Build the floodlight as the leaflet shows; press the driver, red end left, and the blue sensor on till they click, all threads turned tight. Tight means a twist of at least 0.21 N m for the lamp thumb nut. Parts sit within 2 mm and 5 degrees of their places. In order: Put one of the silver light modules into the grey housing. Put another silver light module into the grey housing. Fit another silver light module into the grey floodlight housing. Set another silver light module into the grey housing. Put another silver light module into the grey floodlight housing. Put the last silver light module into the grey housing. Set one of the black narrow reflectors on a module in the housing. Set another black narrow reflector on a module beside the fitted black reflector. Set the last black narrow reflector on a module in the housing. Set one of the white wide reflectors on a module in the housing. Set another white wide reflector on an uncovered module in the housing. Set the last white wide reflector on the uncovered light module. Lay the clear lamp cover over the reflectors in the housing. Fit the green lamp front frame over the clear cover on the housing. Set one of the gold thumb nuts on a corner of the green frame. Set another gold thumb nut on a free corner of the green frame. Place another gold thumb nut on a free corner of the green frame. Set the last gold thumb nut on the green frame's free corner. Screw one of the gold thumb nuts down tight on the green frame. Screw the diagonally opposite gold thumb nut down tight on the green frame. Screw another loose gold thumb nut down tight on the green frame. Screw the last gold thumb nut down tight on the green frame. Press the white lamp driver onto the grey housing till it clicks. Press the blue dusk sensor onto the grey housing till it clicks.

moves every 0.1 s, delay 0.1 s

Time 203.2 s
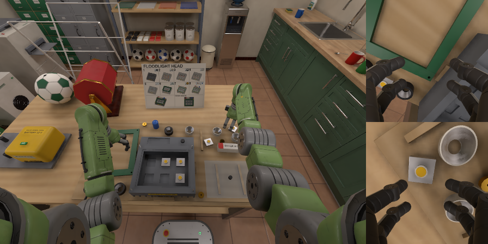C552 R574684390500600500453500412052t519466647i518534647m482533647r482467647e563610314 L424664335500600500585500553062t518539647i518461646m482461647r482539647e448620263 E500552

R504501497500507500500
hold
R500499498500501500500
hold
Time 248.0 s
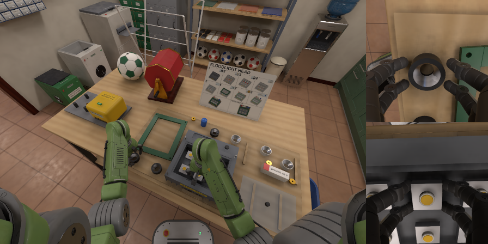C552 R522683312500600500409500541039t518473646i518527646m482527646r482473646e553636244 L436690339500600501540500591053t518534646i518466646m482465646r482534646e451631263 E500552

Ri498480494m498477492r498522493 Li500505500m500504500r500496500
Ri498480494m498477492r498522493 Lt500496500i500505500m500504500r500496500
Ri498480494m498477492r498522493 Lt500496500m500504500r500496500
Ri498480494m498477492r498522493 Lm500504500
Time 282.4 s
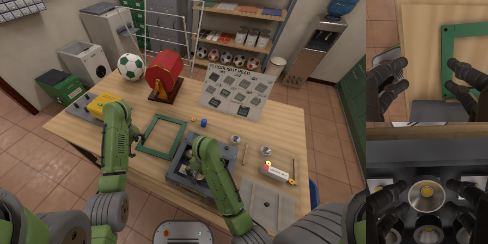C552 R522679312500600500409500541054t519465646i518535646m482535646r482465646e553638245 L444665340500600499541500591054t519535646i518465647m482465646r482536646e452621265 E500552

R504486501i500499500m500499500r500501500
R513481504500496500500i500500501m500500501
R523478508500493500500
R535480513500489500500
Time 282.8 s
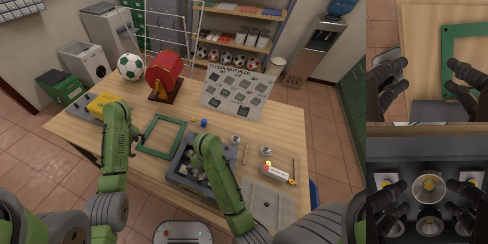C552 R524675313500600500408500540053t519465646i518535646m482534646r482465646e553635245 L444665339500600499541500591054t519535646i518465647m482465646r482536646e452621265 E500552

R544484517500487499500t500500501
R547487521500486499500
R546488524501486499500
R546490524501486499500
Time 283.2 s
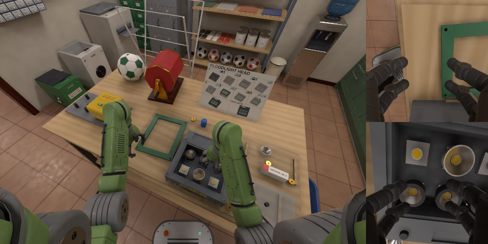C552 R541667320499600500402500522054t519465647i518535647m482535647r482466646e552628248 L444665340500600500541500591054t519535646i518465647m482465646r482536646e452621266 E500552

R546493521500486499500
R548495516500485499500
R550498511501484499500
R552501511501484499500
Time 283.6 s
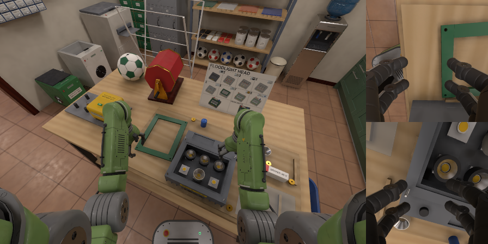C552 R560664329499600499400499501054t519465647i518535647m482535647r482466646e554624256 L444665339500600499541500591054t519535646i518465647m482465646r482536646e452621265 E500552

R551504513501485499500
R550510516501485499500
R548515517501485499500
R547519518501485499500
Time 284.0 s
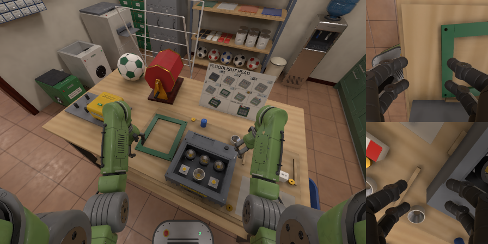C552 R579665334499600500402499481054t519465647i518535647m482535647r482466646e559622264 L444665339500600500541500591054t519535646i518465647m482465646r482536646e452621265 E500552

R547520518501485499500
R547521517501486499500
R546521517501486498500
R544520516501486498500
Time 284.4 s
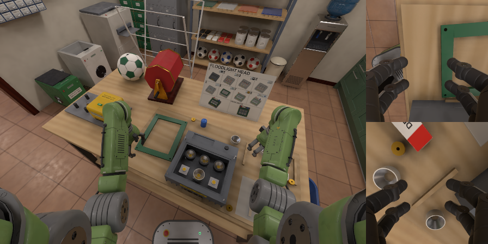C552 R601674342499600499409498458054t519465647i518535647m482535647r482466646e568622274 L444665339500600500541500591054t519535646i518465647m482465646r482536646e452621265 E500552

R540518515501488499500
R530513512502491499500
R519508508502494499500
R508503503
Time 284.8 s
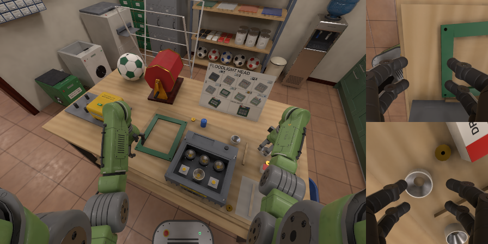C552 R617682349499600499418499443054t519465647i518535647m482535647r482466646e577621283 L444665339500600500541500591054t519535646i518465647m482465646r482536646e452621265 E500552

R501500501501499499500
hold
hold
hold
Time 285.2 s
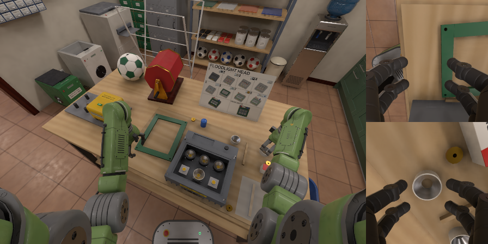C552 R620683350500600500419500441054t519465647i518535647m482535647r482466646e578621285 L444665339500600500541500591054t519535646i518465647m482465646r482536646e452621265 E500552

hold
hold
R499499499
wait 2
R499504499e500508501
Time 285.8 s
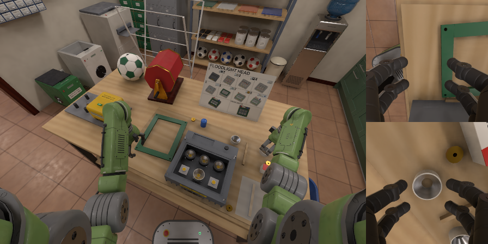C552 R620683350500600500419500441054t519465647i518535647m482535647r482466646e578621284 L444665339500600499541501591054t519535646i518465647m482465646r482536646e452621265 E500552

R499509499e500509501
R499513499
R499513500
R499515499
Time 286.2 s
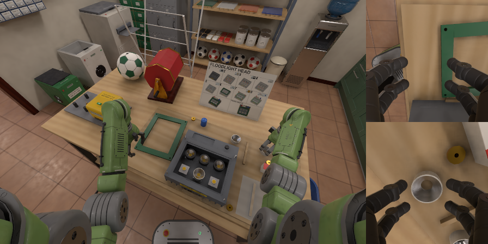C552 R620685350500600500419500441054t519465647i518535647m482535647r482466646e578622285 L444663339500600500541500591054t519535646i518465647m482465646r482536646e452620265 E500552

R499512499
hold
hold
hold
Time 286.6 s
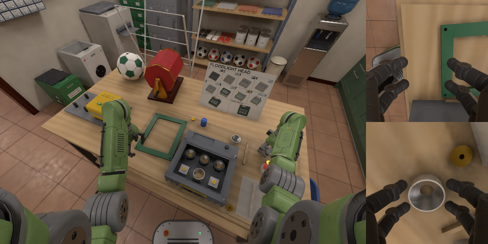C552 R619690350500600500419500441054t519465647i518535647m482535647r482466646e578623285 L444663339500600500541500591054t519535646i518465647m482465646r482536646e452620265 E500552

R499500499t500503500i500497500m500497500r500502501
Rt500505500i500494500m500494500r500505501
Rt500506499r500505500
Rt500506500i500494500m500494500r500506500
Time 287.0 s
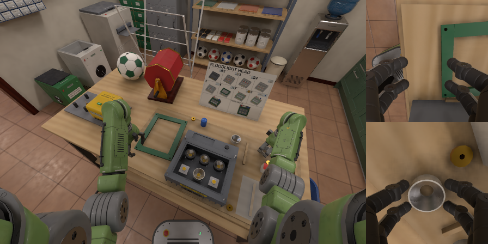C552 R619690350500600500419500441047t519469647i518531647m482531647r482469647e578624285 L444663339500600499541500591054t519535646i518465647m482465646r482536646e452620265 E500552

Rt500504500i500494499m500494499r500505499
Rt500511497i500484495m500484495r500515496
Ri500484495m500484495r500515495
Rt500509497i500489497m500489497r500512497
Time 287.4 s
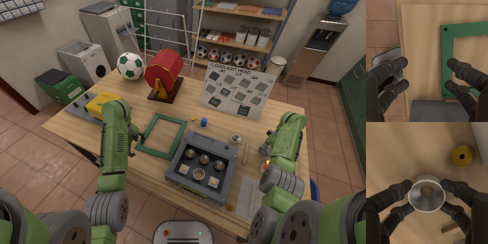C552 R619690350500600500419500441037t519473646i518526646m482526646r482474646e578624285 L444663339500600499541500591054t519535646i518465647m482465646r482536646e452620265 E500552

Rt499505499i500493499m500493499r500507499
Ri500494499m500494499r500506499
Rr500505499
Rt500504499i500495499r500504499
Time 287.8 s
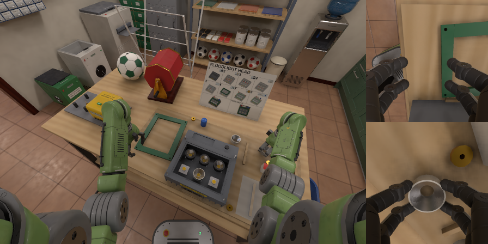C552 R619690350500600500419500441037t518473646i518526646m482526646r482475646e578624285 L444663339500600499541500591054t519535646i518465647m482465646r482536646e452620265 E500552

R499498499i500496499m500494499
R497492497500499499500m500495499r500503499
R493486495r500504499
R483477490500497500500
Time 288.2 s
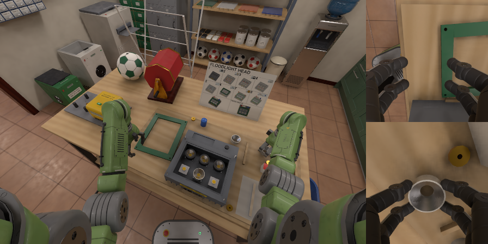C552 R619688349501600500420501441038t519473646i518527646m482526647r482474646e578623284 L444663339500600499541501591054t519535646i518465647m482465646r482536646e452620265 E500552

R472472484500495500500i500494499m500494499r500506499
R463469478500493500500t500506498i500493498m500493498r500507498
R457470475499492501500i500492498m500492498r500508498
R456470474499492501500i500491498m500491498
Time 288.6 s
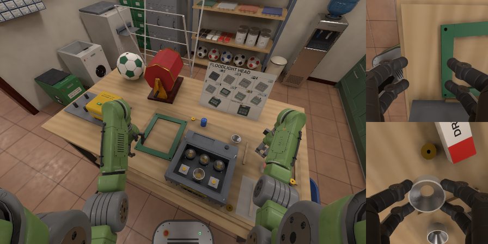C552 R609679344501600501423501436037t519473646i518527646m482526647r482474646e570624276 L444663339500600499541501591054t519535646i518465647m482465646r482536646e452620265 E500552

R456471475499492501500t499507498i500490497m500490497r500509498
R456471476499491501500i500489497m500489497r500510498
R455472477498491501500t499508498
R454474481498491501500t500508498e485492480
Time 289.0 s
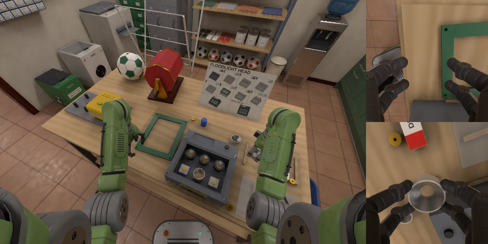C552 R589665333501600501433502426037t519473646i518526646m482526646r482474646e561621264 L444663339500600499541501591054t519535646i518465647m482465646r482536646e452620265 E500552

R452477487499491501500e488496487
R449485496499490501500
R447493502499489501500
R449500499499490501500
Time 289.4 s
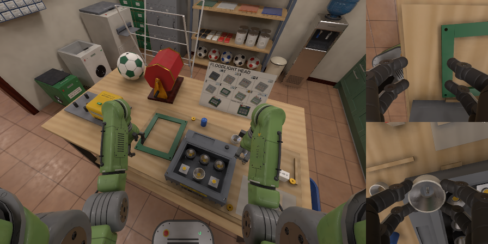C552 R571657329501600501442501419037t519474646i518526646m482526646r482474646e556619257 L444663340500600499541501591054t519535646i518465647m482465646r482536646e452620266 E500552

R453505490499492501500
R460509473500494501500i500491498m500491498
R466510460500494501500
R471512453500495501500
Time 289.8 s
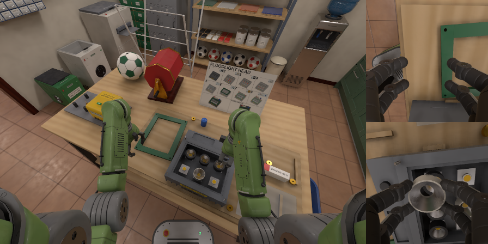C552 R550659322501600501453501412037t519474646i518526646m482526646r482474646e553621251 L444663339500600499541501591054t519535646i518465647m482465646r482536646e452620265 E500552

R475515454499495501500
R480522464499496501500t499506499r500508498
R486527477499497500500
R492525489t500505498i500493498m500493498r500506498
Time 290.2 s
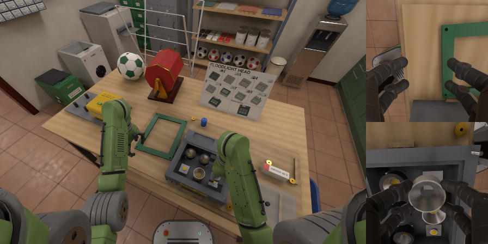C552 R541667307501600501459501409037t519474646i518526646m482526646r482474646e555626236 L444663340500600500541500591054t519535646i518465647m482465646r482536646e452620266 E500552

R497518496t500504499i500495499m500495499r500504499
R500509499i500496499m500496499
R501503499500500501500t499505499i500494499m500494499r500506499
R500500498t499506498i500493498m500493498r500507498
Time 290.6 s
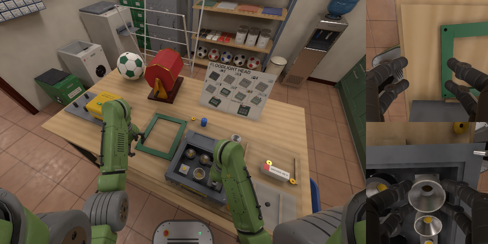C552 R539673305501600500459500409038t519473646i518527646m482526646r482474646e556630232 L444663340500600499541501591054t519535646i518465647m482465646r482536646e452620265 E500552

hold
hold
Ri500492499m500492498
R501500499t500506498i500491498m500491497r500508498
Rm500490498
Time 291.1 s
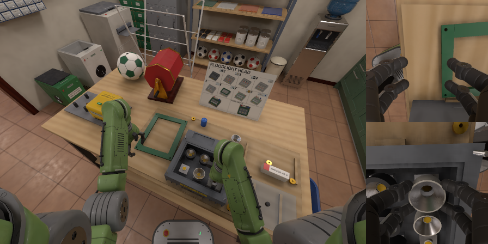C552 R539673305500600500459500409037t518474646i518527646m482527646r482474646e556630232 L444663340500600499541500591054t519535646i518465647m482465646r482536646e452620266 E500552

Rm500491498
Rt500507499i500491498
Ri500490498m500490498r500509498
hold
R501501499
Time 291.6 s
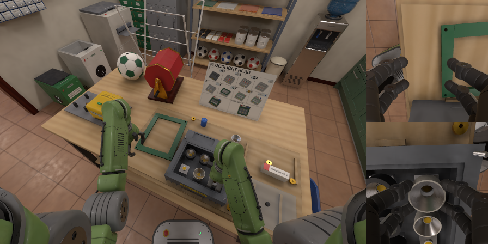C552 R539673305500600500459500409037t519474646i518526646m482526646r482474646e556631232 L444663340500600499541500591054t519535646i518465647m482465646r482536646e452620266 E500552

R501503499t499506498i500492498m500492498r500507498
R501505500t499505499i500494499m500493499r500506499
R500506500t500504499m500494499r500505499
R500507499
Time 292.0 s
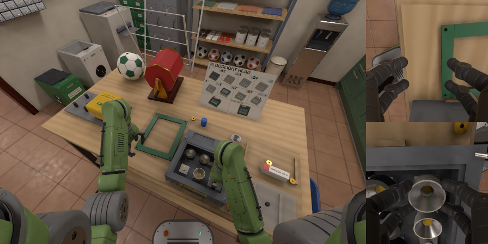C552 R540674305500600500459500409037t518474646i518526647m482526647r482474646e556631232 L444663340500600499541500591054t519535646i518465647m482465646r482536646e452620266 E500552

R500506499i500495499m500494498r500505499
R500504499
Rm500495499r500504499
hold
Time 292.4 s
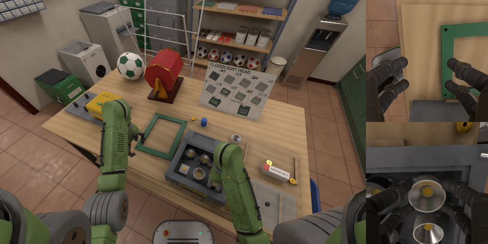C552 R540677305500600500459500409037t519473646i518527647m482526646r482474646e556632232 L444663340500600499541500591054t519535646i518465647m482465646r482536646e452620266 E500552

hold
Rt500502499i500497499m500497499r500502499
Rt500499500i500499500m500499500r500501500
Ri500501500m500501500r500499500
Rt500499500i500502500m500502500r500498500
Rt500498500i500503500m500503500r500498500
Rt500497500i500503500m500503500r500497500
Ri500503500m500503500
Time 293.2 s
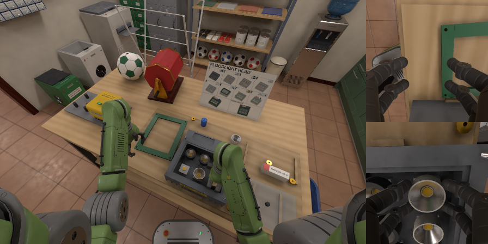C552 R540677305500600500459500409042t519471646i518529647m482529647r482472646e556632232 L444663340500600499541500591054t519535646i518465647m482465646r482536646e452620266 E500552

hold
Ri500502500
R500500498i500502500
R500499498t500496500i500506500m500505500r500496500
Ri500507500m500506500
R500498498t499497500i500507500m500507500r500496500
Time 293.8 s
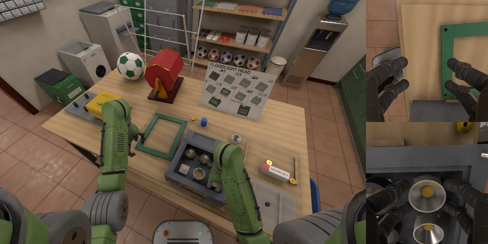C552 R540677305500600500459500409046t519469646i518531647m482531647r482469646e556632231 L444663340500600499541500591054t519535646i518465647m482465646r482536646e452620266 E500552

R500497498i500507500m500506500
R500494498m500506500
R500489499
R503484504
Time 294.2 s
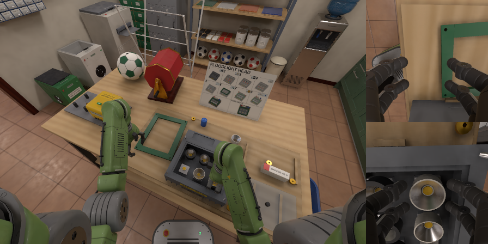C552 R540676305500600500459500409055t518465646i518537646m482536646r482465646e556632231 L444663339500600499541500591054t519535646i518465647m482465646r482536646e452620265 E500552

R509479513i500499500m500499500
R515480525i500499500m500499500r500501500
R519485536t500504500i500493500m500493500r500506500
R523490543t500500501i500498500m500498500r500500501e495488540 Le500501500
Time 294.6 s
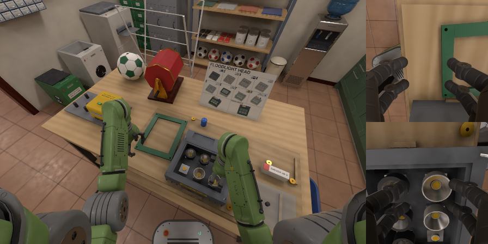C552 R543668310500600500459500409057t518465646i518538647m482538646r482465646e554628238 L444663340500600500541500591054t519535646i518465647m482465646r482536646e452620266 E500552

R525492544t500502500i500496500m500496500r500503500
R528491543t500498500i500499500m500499500r500498500
R531491540r500498500
R532492539
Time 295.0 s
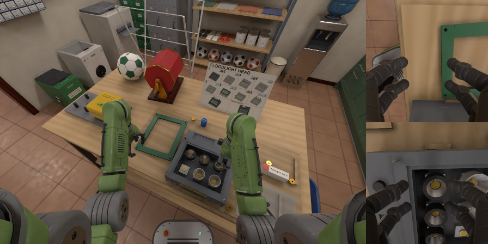C552 R553666328500600499459499409051t518467647i518534647m482534647r482468646e553624255 L444664339500600499541500591054t519535646i518465647m482465646r482536646e452621265 E500552

R532495539
R531501540
R529508541
R527516541
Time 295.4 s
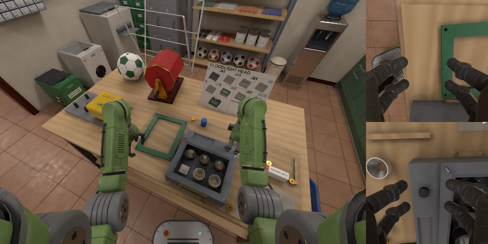C552 R565664343499600499459499409053t518465647i518534647m482534647r482466647e557621272 L444664339500600500541500591054t519535646i518465647m482465646r482536646e452621265 E500552

R525522539
R523527534
R520530529
R515527522
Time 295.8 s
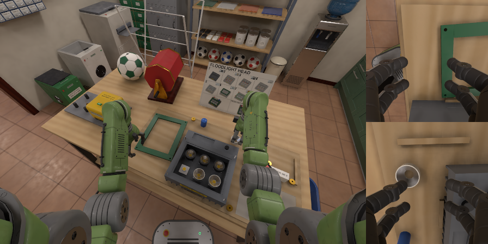C552 R577673361500600498460498409053t518465647i518534647m482534647r482466647e562621287 L444664339500600500541500591054t519535646i518465647m482465646r482536646e452621265 E500552

R509520514
R504512507
R501505502
hold
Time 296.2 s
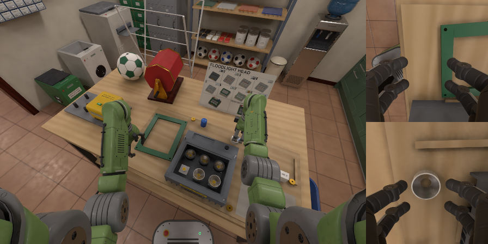C552 R581682368500600499460499409053t518465647i518534647m482534647r482466647e564622293 L444664339500600500541500591054t519535646i518465647m482465646r482536646e452621265 E500552

hold
hold
hold
R499504499
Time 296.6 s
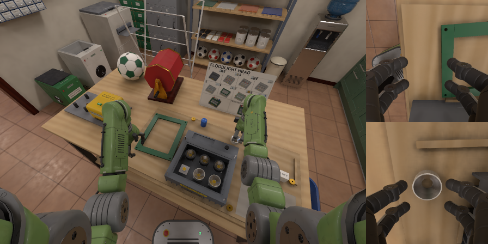C552 R582682369500600500459500409053t518465647i518534647m482534647r482466647e564622293 L444664339500600499541500591054t519535646i518465647m482465646r482536646e452621265 E500552

R499509499
R499513499
R499515499
R500515499
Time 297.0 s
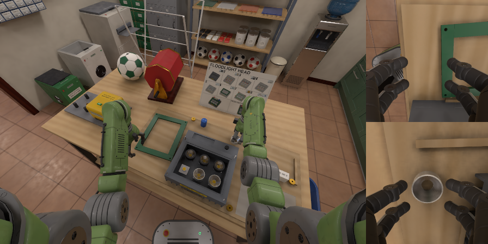C552 R581686369500600500459500409053t518465647i518534647m482534647r482466647e564624293 L444664339500600499541500591054t519535646i518465647m482465646r482536646e452621265 E500552

R500512499
R500506499
hold
hold
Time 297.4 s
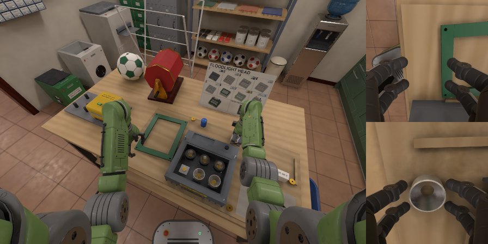C552 R581691369500600500460500409053t518465647i518534647m482534647r482466647e564625293 L444664339500600499541500591054t519535646i518465647m482465646r482536646e452621265 E500552

Rt500503500i500497500m500497500r500503500
Rt500505500i500495500m500495500r500505500
Rt500505500i500495500m500495500r500505500
Rt500505500i500495500m500495500r500505500
Ri500496499m500496499r500504499
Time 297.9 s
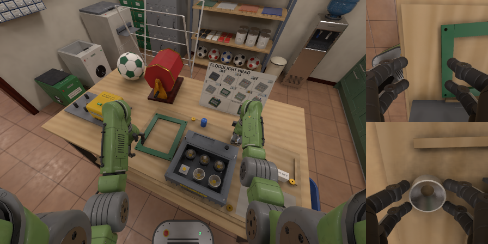C552 R581691369500600500459500409045t518470647i518530647m482530647r482469647e564625293 L444664339500600499541500591054t519535646i518465647m482465646r482536646e452621265 E500552

Rt500512497i500483496m500483496r500517496
Rt500502500i500497500m500497500r500503500
Rt500508498i500489498m500489498r500511498
Rt500514496i500481494m500481494r500519494
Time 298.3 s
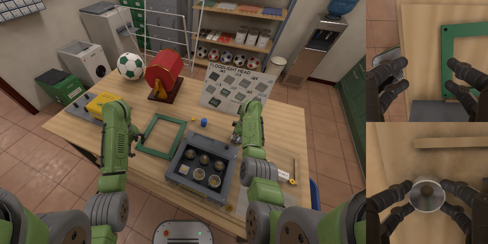C552 R581691369500600500459500409037t518473646i518526646m482526646r482474646e564625293 L444664339500600499541500591054t519535646i518465647m482465646r482536646e452621265 E500552

Rt500512496i500483495m500483495r500517495
Rt500509497i500487496m500487496r500512496
Rt500506498i500491497m500491497r500509497
Rt500505499i500493498m500493498r500507498
Rt500505499
Rt500506499i500491498m500491498r500509498
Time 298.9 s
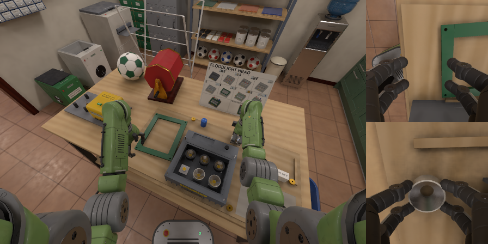C552 R581691369500600500459500409037t519474646i518526646m482526646r482474646e564625293 L444664339500600499541500591054t519535646i518465647m482465646r482536646e452621265 E500552

R499493498t500507498i500490498m500490498r500510498
R497484498
R493471495i500491498m500491498r500509498
R487462491
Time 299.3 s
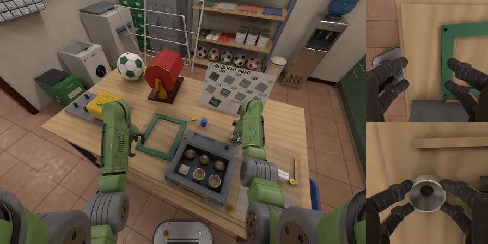C552 R581689368500600500459500409037t519474646i518526646m482526646r482474646e564625293 L444664339500600499541500591054t519535646i518465647m482465646r482536646e452621265 E500552

R479457486t500505499i500492498m500492498r500508498
R473459482
R467464479r500507498
R463470476i500493498m500493498
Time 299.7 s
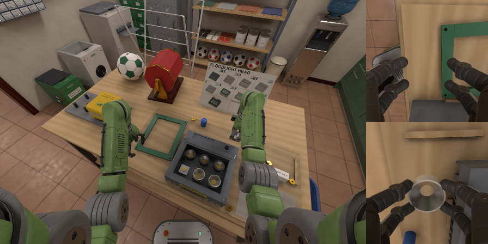C552 R573672364500600501459501409037t519474646i518526646m482526646r482474646e560622288 L444664339500600499541501591054t519535646i518465647m482465646r482536646e452621265 E500552

R459480473
R457489472
R455496471
R454500470i501492498
